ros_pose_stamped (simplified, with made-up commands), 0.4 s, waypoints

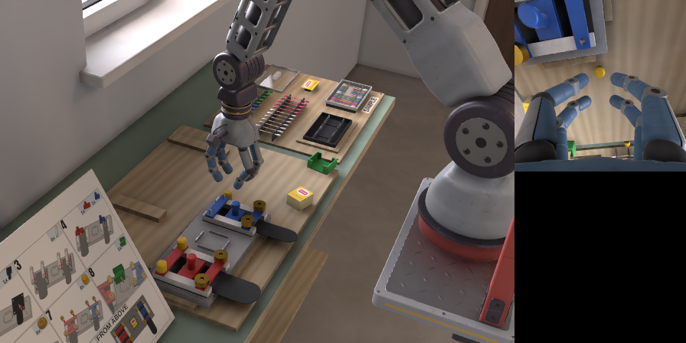R 738 -111 64, 0 0 -100, 99 -13 0, 29, tips 19 -23 146, 18 22 147, -18 21 147, -18 -22 146. Camera 245 1003 899, 30 -77 -56, -91 -40 6
pose: {position: {x: 0.7382, y: -0.1110, z: 0.0639}, orientation: {x: 0.751, y: 0.660, z: 0.000, w: 0.000}}
gripper: {position: 0.0288}
thumb: {thumb_x: 0.0187, thumb_y: -0.0226, thumb_z: 0.1461}
index: {index_x: 0.0184, index_y: 0.0222, index_z: 0.1467}
middle: {middle_x: -0.0184, middle_y: 0.0215, middle_z: 0.1467}
ring: {ring_x: -0.0184, ring_y: -0.0219, ring_z: 0.1463}

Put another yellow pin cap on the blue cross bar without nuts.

pose: {position: {x: 0.7386, y: -0.1124, z: 0.0467}, orientation: {x: 0.751, y: 0.660, z: 0.000, w: -0.001}}
thumb: {thumb_x: 0.0187, thumb_y: -0.0231, thumb_z: 0.1461}
index: {index_x: 0.0184, index_y: 0.0228, index_z: 0.1468}
middle: {middle_x: -0.0184, middle_y: 0.0218, middle_z: 0.1468}
ring: {ring_x: -0.0184, ring_y: -0.0225, ring_z: 0.1471}
